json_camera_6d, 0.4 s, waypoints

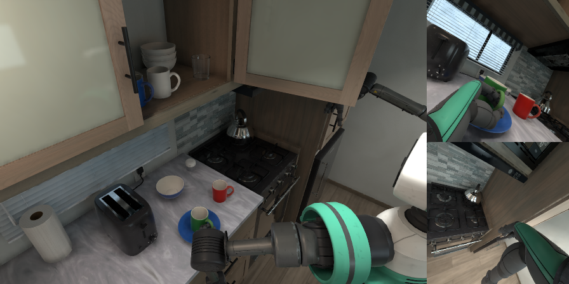R 528 -110 1078, 0 83 56, -8 -56 82, 96, tips 15 -12 123, 21 106 124, 4 106 125, -13 107 122, -28 104 102. L -5 380 1083, 33 -34 88, 82 56 -9, 3, tips 16 -40 122, 23 -58 124, 7 -57 124, -10 -43 56, -22 -42 51. Camera 983, 0 -83 -56
{"right": {"position": [0.528, -0.110, 1.078], "rotation": [-0.997, 0.042, -0.067, -0.079, -0.560, 0.825], "gripper": 0.096, "thumb": [0.015, -0.012, 0.123], "index": [0.021, 0.106, 0.124], "middle": [0.004, 0.106, 0.125], "ring": [-0.013, 0.107, 0.122], "little": [-0.028, 0.104, 0.102]}, "left": {"position": [-0.005, 0.380, 1.083], "rotation": [0.462, -0.752, -0.470, 0.822, 0.562, -0.091], "gripper": 0.003, "thumb": [0.016, -0.040, 0.122], "index": [0.023, -0.058, 0.124], "middle": [0.007, -0.057, 0.124], "ring": [-0.010, -0.043, 0.056], "little": [-0.022, -0.042, 0.051]}}

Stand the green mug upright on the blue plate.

{"right": {"position": [0.528, -0.110, 1.078], "rotation": [-0.997, 0.042, -0.068, -0.080, -0.560, 0.824], "gripper": 0.096, "thumb": [0.015, -0.012, 0.123], "index": [0.021, 0.106, 0.124], "middle": [0.004, 0.106, 0.125], "ring": [-0.013, 0.107, 0.122], "little": [-0.028, 0.104, 0.102]}, "left": {"position": [-0.005, 0.386, 1.086], "rotation": [0.467, -0.749, -0.470, 0.820, 0.566, -0.086], "gripper": 0.000, "thumb": [0.011, -0.064, 0.110], "index": [0.021, -0.045, 0.119], "middle": [0.006, -0.048, 0.120], "ring": [-0.010, -0.043, 0.056], "little": [-0.021, -0.041, 0.051]}}
